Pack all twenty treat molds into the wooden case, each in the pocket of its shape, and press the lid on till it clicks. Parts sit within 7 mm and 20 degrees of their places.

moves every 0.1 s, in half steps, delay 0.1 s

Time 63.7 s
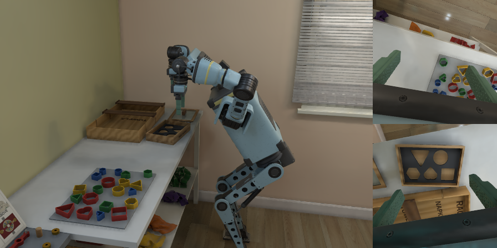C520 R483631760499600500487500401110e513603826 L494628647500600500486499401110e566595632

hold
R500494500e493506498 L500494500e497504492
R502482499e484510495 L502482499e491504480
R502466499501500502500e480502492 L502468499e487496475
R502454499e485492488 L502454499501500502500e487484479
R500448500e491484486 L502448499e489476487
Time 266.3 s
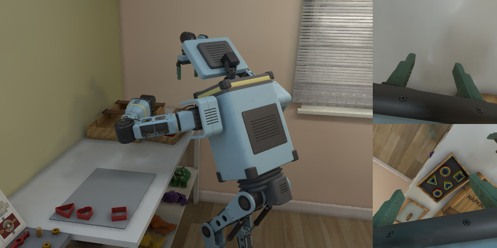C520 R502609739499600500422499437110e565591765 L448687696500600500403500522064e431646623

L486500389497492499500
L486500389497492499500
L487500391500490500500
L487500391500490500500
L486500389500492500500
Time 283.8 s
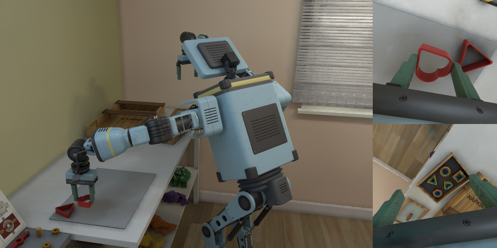C520 R502609738499600500422500437110e565590765 L401690553500600500401500512057e475619558

L530486602500492500500
L531496606502492499500
L531500606502492499500e504492501
L532500609502492499500e497496503
L532500609502492499500e489498506
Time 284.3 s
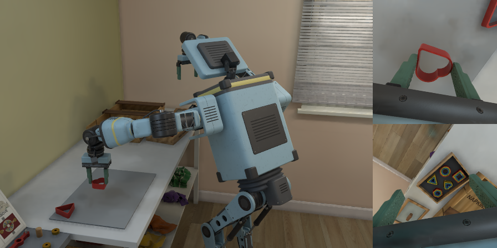C520 R502609739499600500422500437110e565591765 L409687581500600499400500505057e479613557

L532500607502492499500
L531502606502492499500
L531502606500492500500
L532500607500492500500
L532500607502492499500
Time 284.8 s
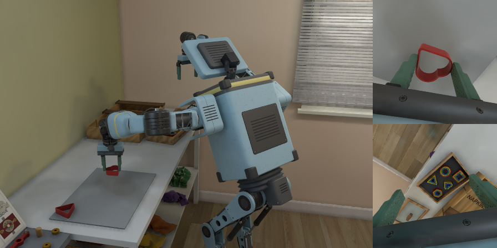C520 R502609739499600500422500437110e565591765 L417687610500600499400500497057e474613560

L531500606502492499500e447528530
L531500606499492498500e440538535
L531500606500492500500
L532502607500492500500
L532502607502492499500
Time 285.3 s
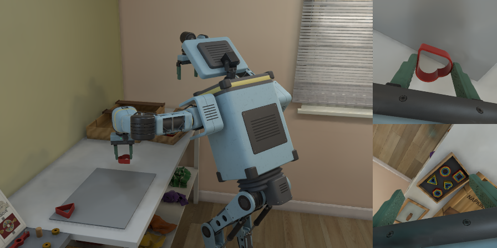C520 R502609739499600500422500437110e565590765 L426687640500600500401500490057e458620569

L532500607502492499500
L531500606500492500500
L531500606500492500500
L531500606500492500500
L531500606500492500500
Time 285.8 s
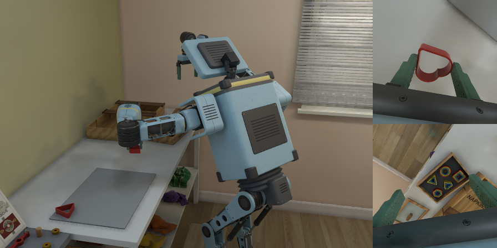C520 R502609739499600500422500437110e565590765 L434687670500600500402500482057e440635590

L531500606500492500500e467544608
L532500607500492500500e475534614
L532500607500492500500e484528615
L533500605502494499500
L531500606503494501500
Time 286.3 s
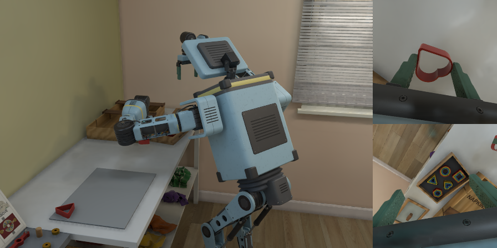C520 R502609739499600500422500437110e565590765 L442687699500600499403500474057e432647622

L532500607501492502500
L532502607500492500500e513490607
L531502606500492500500e517482602
L531498604503492501500e527490601
L533500605503492501500e536494600
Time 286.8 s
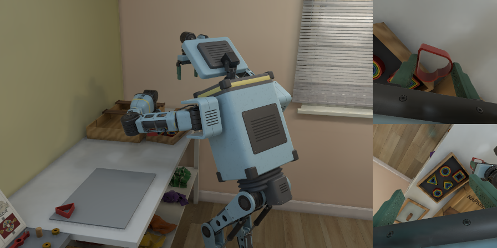C520 R502609739499600500422500437110e565590765 L450687729500600499406500467057e434648653

L531498606502492499500
L531504604500494500500
L529504606503494501500
L530508602503492501500
L527512592501492502500
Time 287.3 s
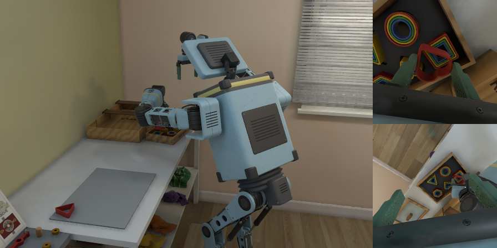C520 R502609739499600500422500437110e565591764 L459688758500600500408500460057e447646680

L520518571500494500500
L511520545502496499500
L503516522
L500508506
hold
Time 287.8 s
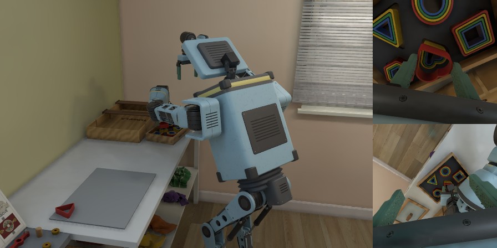C520 R502609739499600500422500437110e565591765 L463692772500600500410500456057e461644695

L500500500500498500500
hold
L500500500500500500500
L500504500
L500510500
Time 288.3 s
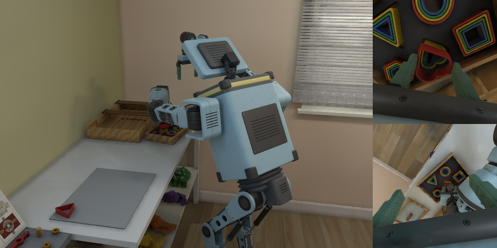C520 R502609739499600500422499437110e565591765 L463692772500600500410500456057e462644695

L502514499499498498500
L502514499
L501512502500500500500
L500512500
L500514500
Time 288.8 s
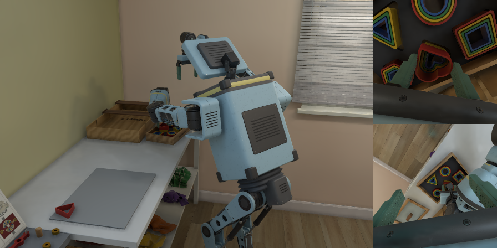C520 R502609739499600500422499437110e565591765 L463695772501600500410500455057e462646695

L497518499
L498516501
L500514500
L500512500
L500514500
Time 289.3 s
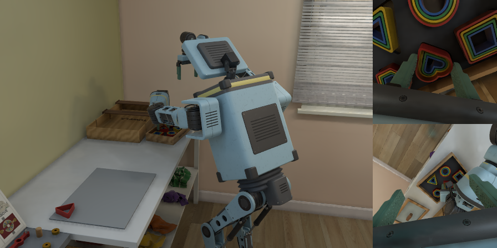C520 R502609739499600500422499437110e565591765 L463699772501600500410500455057e462648695

L500510500
hold
hold
L500502500500500500517
hold
hold
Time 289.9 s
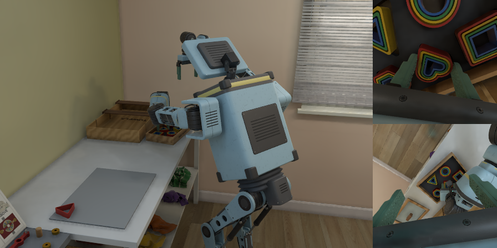C520 R502609739499600500422499437110e565591765 L463701772501600500410500455058e463649695

hold
L500490500
L500476500
L499462496e491476497
L496450487500502500500
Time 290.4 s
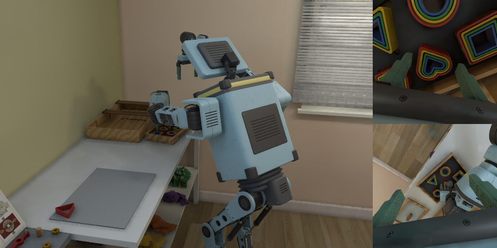C520 R502609739499600500422499437110e565591765 L463699772501600500410500455074e462648695

L487448467500504500500
L476460436500504500500
L467474414500506500500
L463488401499506498500
L464496398497506499500e435508408
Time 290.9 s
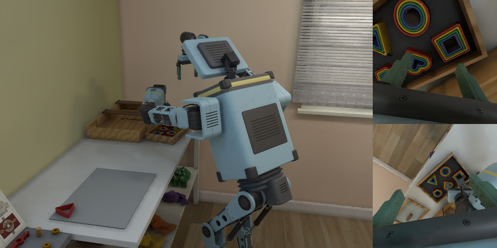C520 R502609739499600500422499437110e565590765 L458687759500600500409500459074e450645684

L462500399497506499500
L462502399499506498500
L464500398500506500500
L462500399498506501500
L462500399497506499500
